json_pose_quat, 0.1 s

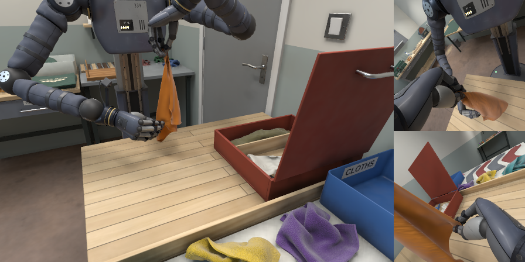R 460 -10 955, -7 95 -32, 100 8 -1, 0, tips 16 41 125, 21 50 126, 8 50 126, -12 47 122, -28 49 109. L 428 30 1178, -4 -4 -100, 70 71 -6, 0, tips 16 -47 123, 23 -54 127, 4 -46 125, -12 -47 121, -28 -49 109. Base. Camera 1165 -195 1304, -81 37 -46, 41 91 1
{"right": {"position": [0.460, -0.010, 0.955], "rotation": [0.431, -0.553, -0.593, -0.395], "gripper": 0.000, "thumb": [0.016, 0.041, 0.125], "index": [0.021, 0.050, 0.126], "middle": [0.008, 0.050, 0.126], "ring": [-0.012, 0.047, 0.122], "little": [-0.028, 0.049, 0.109]}, "left": {"position": [0.428, 0.030, 1.178], "rotation": [0.013, -0.379, -0.925, 0.025], "gripper": 0.000, "thumb": [0.016, -0.047, 0.123], "index": [0.023, -0.054, 0.127], "middle": [0.004, -0.046, 0.125], "ring": [-0.012, -0.047, 0.121], "little": [-0.028, -0.049, 0.109]}, "base": [0.000, 0.000, 0.000]}

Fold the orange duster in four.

{"right": {"position": [0.460, -0.019, 0.959], "rotation": [0.413, -0.561, -0.608, -0.381], "thumb": [0.020, 0.079, 0.104], "index": [0.019, 0.029, 0.115], "middle": [0.005, 0.038, 0.119], "ring": [-0.012, 0.046, 0.122]}, "left": {"position": [0.429, 0.035, 1.176], "rotation": [0.012, -0.351, -0.936, 0.026], "thumb": [0.020, -0.078, 0.105], "index": [0.019, -0.028, 0.115], "middle": [0.005, -0.037, 0.120], "little": [-0.028, -0.050, 0.109]}}
